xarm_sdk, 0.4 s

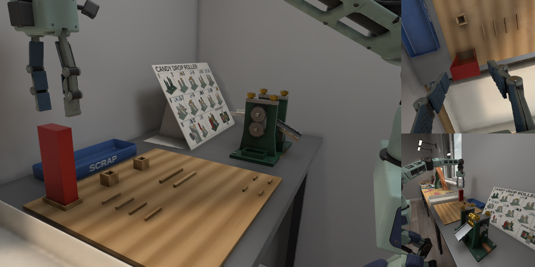R 631 227 214, -1 -2 -100, -100 0 1, 73. Base. Camera 150 548 312, 47 -84 -28, -87 -49 3
arm.set_servo_cartesian([630.7, 227.5, 214.1, 179.5, -1.0, -90.1])
arm.set_gripper_position(448)
base.move(0.0, 0.0, 0.0)

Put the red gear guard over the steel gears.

arm.set_servo_cartesian([637.3, 235.8, 205.1, 179.5, 0.4, -90.0])
base.move(0.2, 0.0, 0.0)
